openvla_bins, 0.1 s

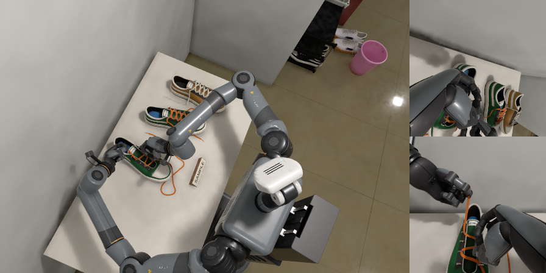R -246 82 1360, -46 55 69, -65 -74 16, 0, tips 17 39 107, 24 50 109, 6 44 69, -13 41 61. L -324 36 1304, 72 -55 42, 52 2 -85, 0, tips 17 -41 107, 24 -50 108, 6 -45 64, -14 -43 56. Base. Camera 1452, 11 -34 -93

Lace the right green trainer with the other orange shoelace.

126 126 126 111 128 141 0 128 128 128 128 129 128 128 128 128 128 128 128 128 128 128 128 128 128 0 128 128 128 128 128 128 128 128 128 128 128 128 128 128 128
